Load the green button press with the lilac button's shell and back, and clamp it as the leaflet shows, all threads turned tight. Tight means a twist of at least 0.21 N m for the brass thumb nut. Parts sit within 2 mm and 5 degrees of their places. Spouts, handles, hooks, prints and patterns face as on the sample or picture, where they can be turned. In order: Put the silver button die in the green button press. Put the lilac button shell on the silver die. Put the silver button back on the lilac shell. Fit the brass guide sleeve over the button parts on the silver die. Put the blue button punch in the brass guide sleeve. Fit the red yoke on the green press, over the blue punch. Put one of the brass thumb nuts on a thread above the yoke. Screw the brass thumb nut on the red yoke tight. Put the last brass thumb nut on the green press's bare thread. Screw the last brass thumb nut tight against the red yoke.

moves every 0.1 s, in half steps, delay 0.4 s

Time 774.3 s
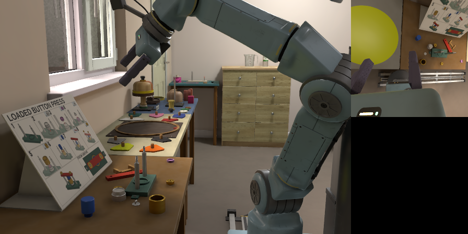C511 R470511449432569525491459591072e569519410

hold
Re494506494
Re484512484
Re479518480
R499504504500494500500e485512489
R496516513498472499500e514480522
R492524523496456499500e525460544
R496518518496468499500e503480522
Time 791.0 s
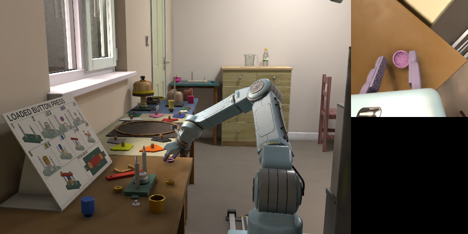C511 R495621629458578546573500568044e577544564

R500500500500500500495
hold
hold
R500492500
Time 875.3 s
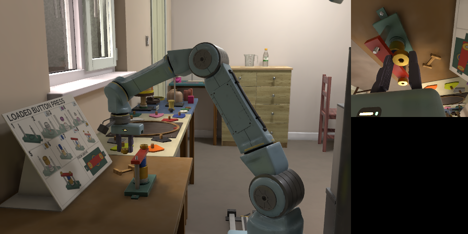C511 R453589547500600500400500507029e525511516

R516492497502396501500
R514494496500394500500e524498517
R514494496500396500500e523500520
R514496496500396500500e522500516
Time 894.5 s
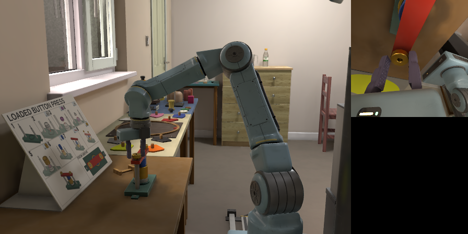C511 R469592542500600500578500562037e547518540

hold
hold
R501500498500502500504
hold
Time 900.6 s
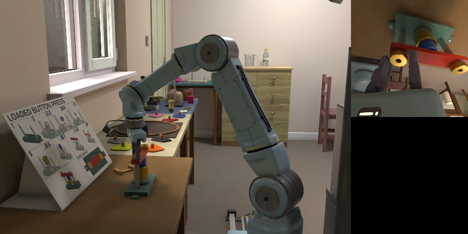C511 R464592544499600500449499586037e528506507

R498500482500386500500e513500517
R501500484500386500500e514500515
R504500482500388500500e514500513
R508500484502386501500e517498512
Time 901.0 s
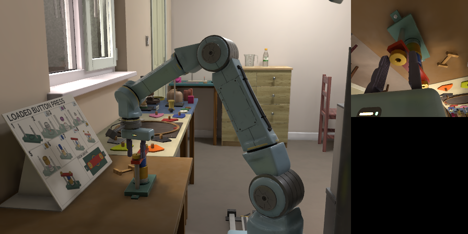C511 R461592541499600500402499519037e529507510

R511500487502388501500e517498512
R514500490503392499500e519498513
R515500492501392498500
R516500495500392500500
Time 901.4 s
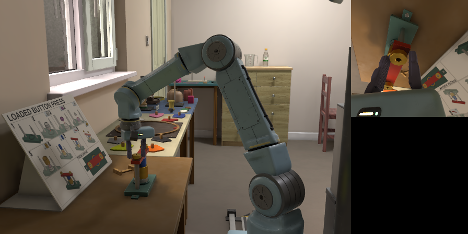C511 R462592537499600500422499438037e533507513

R517502499500392500500
R516500503502392501500
R513500506500394500500e521508526
R511500512500396500488e520512534
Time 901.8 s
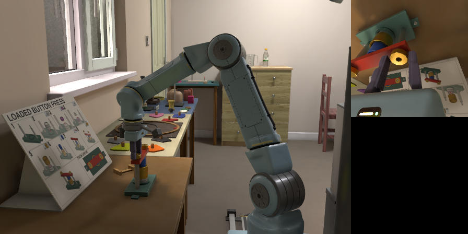C511 R465592535500600500492500400037e537506516

R506500513500428500500
R502500507502470501500
R499500504502496501492
hold
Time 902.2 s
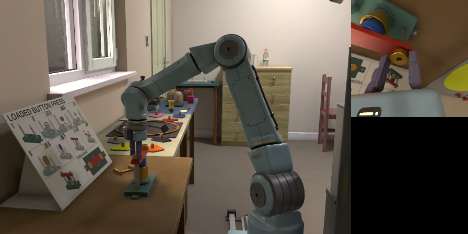C511 R468592537500600499566500425035e541508521

hold
R494500500500546500500
R489500496500592500500
R486500497500610500500
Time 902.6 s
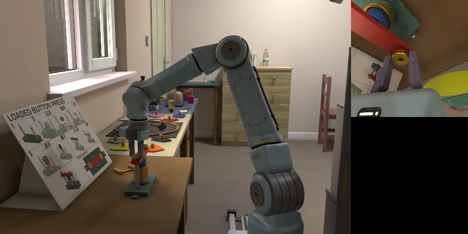C511 R468592537500600500576500435029e542508522

R485500499500612500500
R485500501500610500500e480498483
R486500504500612500500e481500487
R487500508499612502500
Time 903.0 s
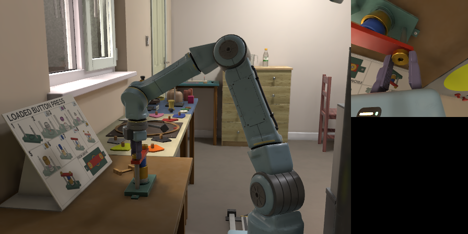C511 R467592536500600500533500406029e539507518

R489500509499612502500
R490500511497610501500
R492500512497610501500
R496500513497610501500
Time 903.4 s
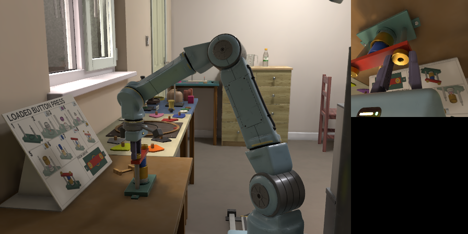C511 R464592537500600500454500411029e535506515

R497500514499612502500e488502492
R499500515499614502500
R501500515499614502500
R504500512499614502500
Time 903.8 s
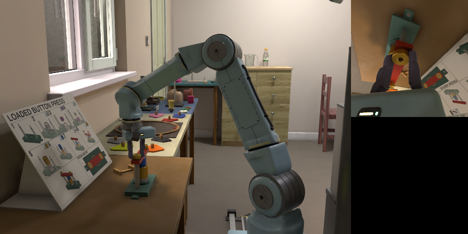C511 R462592539500600500403500474029e531506511

R507500511499612502500
R509500510499612502500
R498500499500490500500
R495500496500444500504
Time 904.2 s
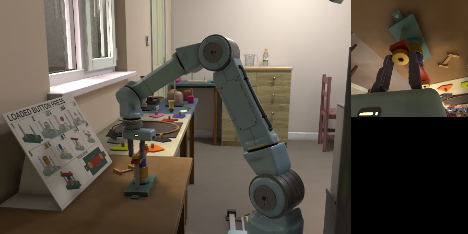C511 R463592542500600500417500556029e529506508

hold
hold
hold
R499500504502514501490
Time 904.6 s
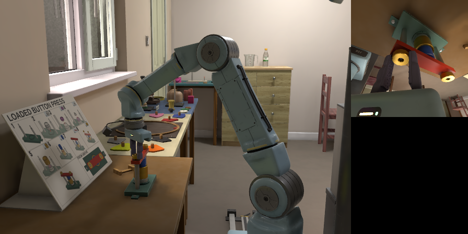C511 R463592542500600500430500571029e528506507

R500500506502528501500
R500500506501532503500
R500500506501530503500
R498500506502522501500
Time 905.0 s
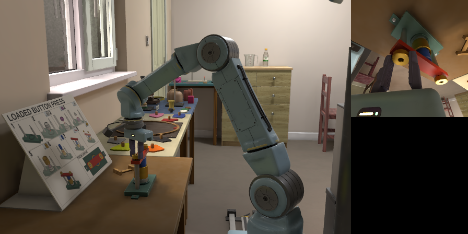C511 R463592542500600500431500573029e528506506

hold
hold
R499498504499502502510
R499496504501502503509
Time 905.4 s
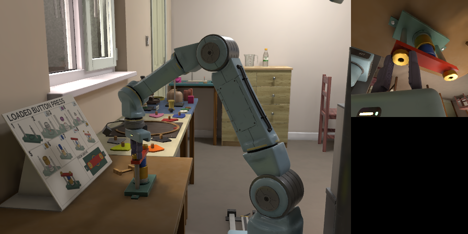C511 R464592543500600500447500585029e528506505

hold
hold
hold
hold
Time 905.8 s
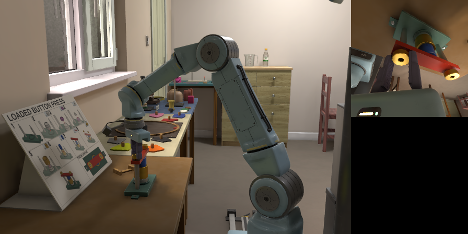C511 R464592543499600500447500585036e528506505

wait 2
R499484502
R499466502
R504454499
R511452491
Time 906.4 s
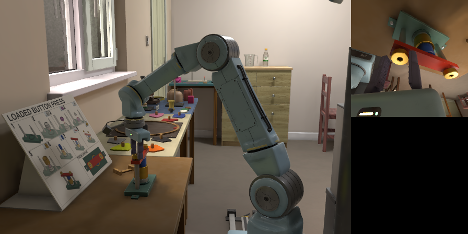C511 R464592543499600501448499585038e528506505

R527448482
R541446472
R544450470
R539458473
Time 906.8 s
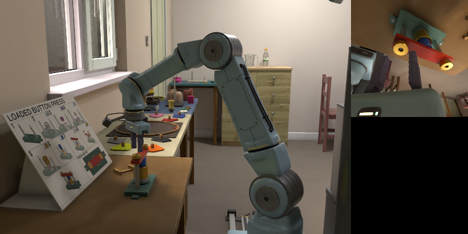C511 R465583543499600501448499585038e531504503

R530470481
R522478486
R509490492
hold
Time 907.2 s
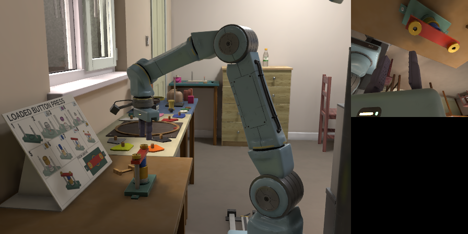C511 R473572537499600501448499585038e541499495

hold
hold
hold
hold
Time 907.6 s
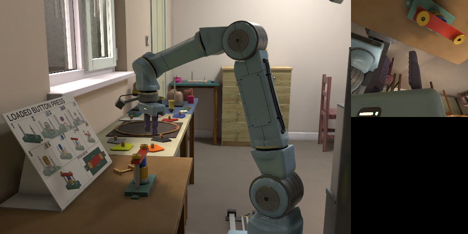C511 R476569535499600501448499585038e544498492

hold
hold
hold
hold
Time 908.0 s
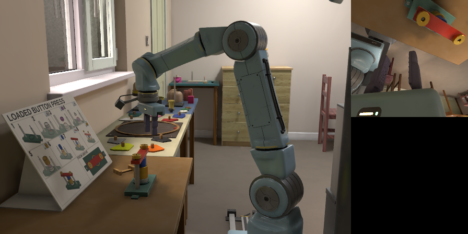C511 R476570535499600501448499585038e544498493

hold
hold
hold
hold
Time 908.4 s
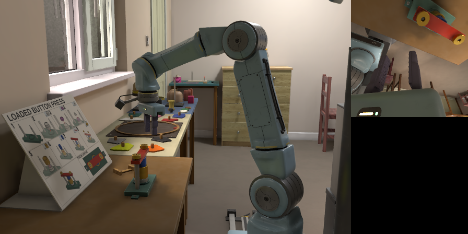C511 R476570535499600501448499585038e544498493

done
